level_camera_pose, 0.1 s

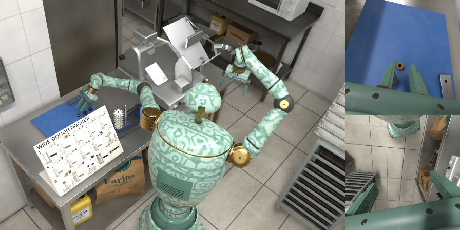R 417 1039 1256, 0 100 0, -91 0 41, 110. L -414 1436 1433, -49 74 -47, -69 -1 72, 27. Base. Camera 1498, 8 71 70, 99 -11 0
R604760564500600500409500541110 L396859608451574453431499572027 B500500500

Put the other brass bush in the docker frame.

L396861608451574453431499572027
